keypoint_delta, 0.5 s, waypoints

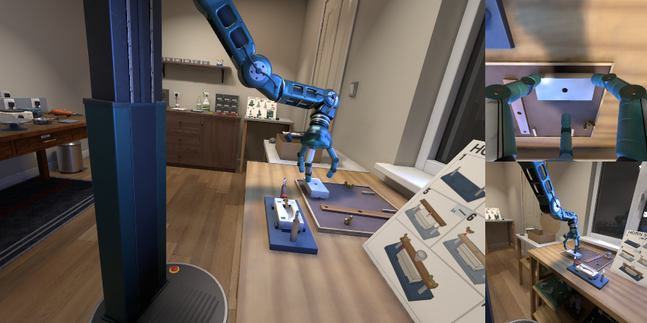R 260 236 729, 8 100 0, 53 -4 85, 90, tips 0 -53 153, 46 27 153, -46 27 153. Base. Camera 309, 3 29 96, 100 -9 0

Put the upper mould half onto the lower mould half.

R503541498497500497504500503t500500500i500500500m499500500 B500500500
